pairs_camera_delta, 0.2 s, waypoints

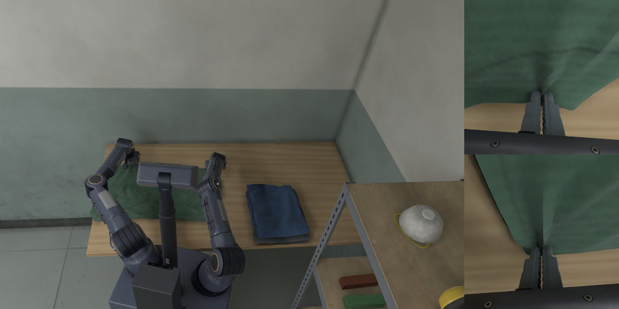R -105 80 2184, -14 24 96, -99 3 -15, 2. L -561 49 2160, -5 43 90, -100 -10 -1, 3. Base. Camera 1603, 8 -71 -70

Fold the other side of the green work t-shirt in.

R: position x=+1 y=-2 z=-7 rotation rx=+0.2 ry=+0.1 rz=+0.0 grip=-2 | L: position x=+1 y=-5 z=-10 rotation rx=+0.9 ry=-0.2 rz=+0.0 grip=-2
